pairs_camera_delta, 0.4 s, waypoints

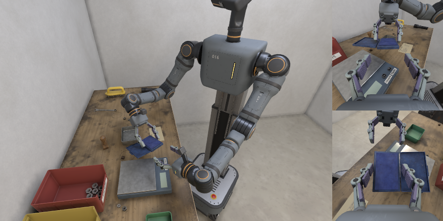R -78 149 870, 49 86 -16, -77 34 -54, 75. L -9 198 808, -64 -25 73, 75 -41 52, 88. Camera 766, -3 -80 -59

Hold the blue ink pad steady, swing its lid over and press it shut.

R: position x=+0 y=+0 z=+0 grip=-13 | L: position x=-20 y=-10 z=+26 rotation rx=+0.3 ry=+0.0 rz=+0.0 grip=-3
